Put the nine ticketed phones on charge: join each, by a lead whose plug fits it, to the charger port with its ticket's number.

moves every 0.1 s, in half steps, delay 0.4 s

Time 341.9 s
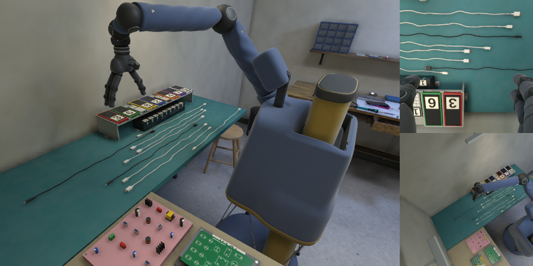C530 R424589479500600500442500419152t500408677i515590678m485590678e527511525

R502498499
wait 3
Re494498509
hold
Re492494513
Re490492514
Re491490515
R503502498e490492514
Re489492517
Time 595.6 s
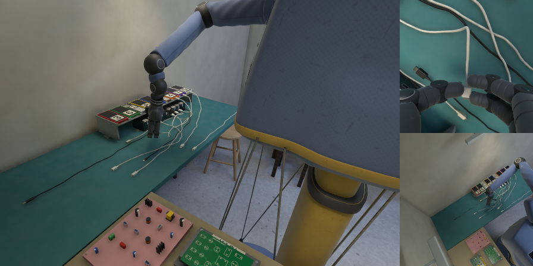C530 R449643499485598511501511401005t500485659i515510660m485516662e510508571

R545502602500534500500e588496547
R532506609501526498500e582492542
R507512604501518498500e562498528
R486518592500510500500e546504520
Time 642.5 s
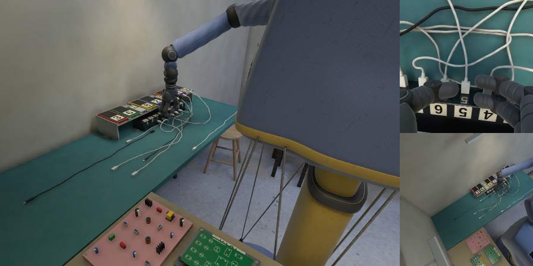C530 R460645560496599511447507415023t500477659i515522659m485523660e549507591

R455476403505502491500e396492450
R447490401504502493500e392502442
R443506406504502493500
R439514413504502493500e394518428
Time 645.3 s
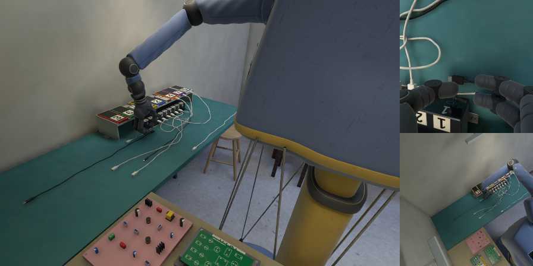C530 R437651518513597520446524419023t500477659i515522660m485522660e494506556

R504504493
R509498486
R517496480
R523498472e498500499
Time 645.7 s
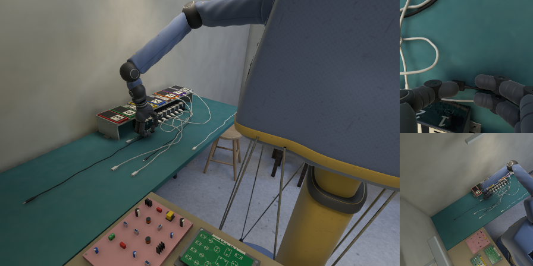C530 R438655519514597522447526420023t500477659i515522660m485522660e493509555

R530498467
R532496464
R533498463
R535498464
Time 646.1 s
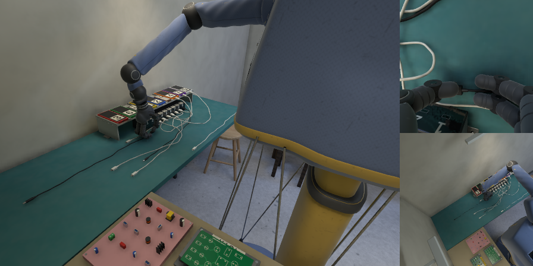C530 R439656516514597522447526420023t500477659i515522660m485522660e493510555

R532498467
R526498472
R519498480
R513496485
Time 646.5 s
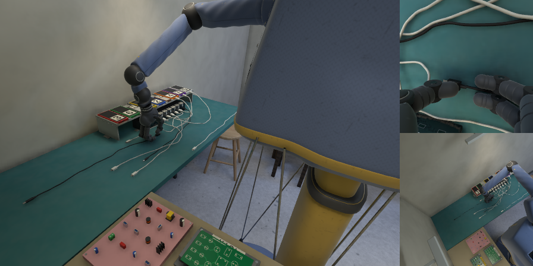C530 R447656508514597522447526420023t500477659i515522660m485522660e493511555

R506488492e498492499
R501478498
R499468502497500500500
R500466503
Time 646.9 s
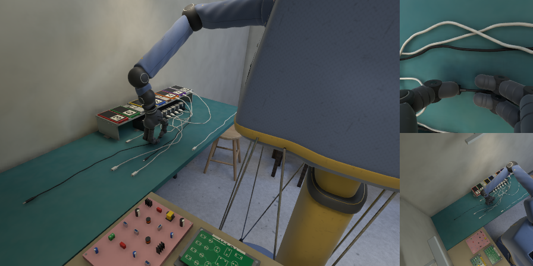C530 R452656503514597522447526420023t500477659i515522660m485522660e493512555

R502468504496500502500
R503474500
R503484500499500502500
hold
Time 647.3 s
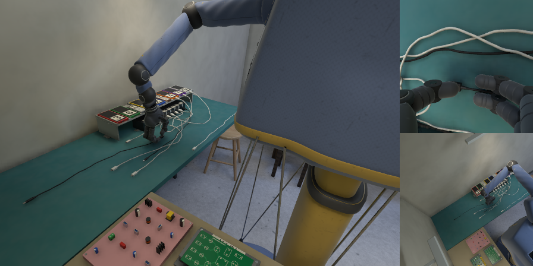C530 R453651503514597521446525419023t500477659i515522660m485522660e494507557

R500498497
hold
hold
R501496498500504500500
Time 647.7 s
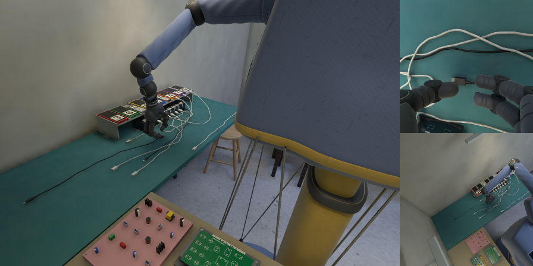C530 R453647504512597519446523419023t500477659i515522660m485522660e496505559

R501494498499510502500
R500494500499518502500
R500494503497526503500
R499492504496534505500e523504522
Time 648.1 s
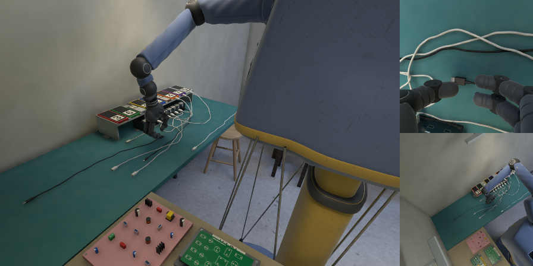C530 R453647504513597519446523419023t500477659i515522660m485522660e496505559

R499492507496542505500e526504524
R499494507496548505500
R499498507495554506500
R501502506496556507500
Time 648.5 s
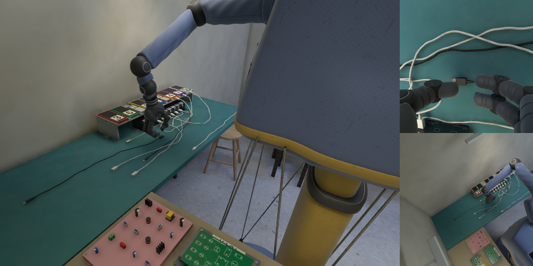C530 R453646504513598515433520429023t500477659i515522660m485522660e500506563

R502506504498556509500
R500506503498554509500e536524522
R502506501499554507500
R501508498501556508500
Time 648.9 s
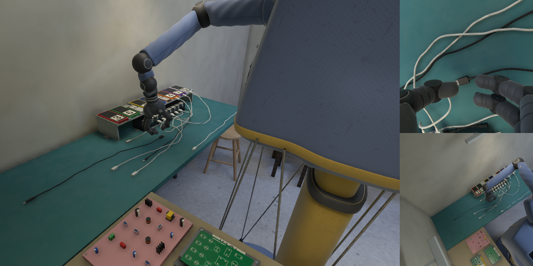C530 R452646506514599508413516454023t500477659i515522660m485522660e506509567

R501510498502554510500e530524517
R501506498502550507500e521516512
R503506500502544507500
R503506497503536505500
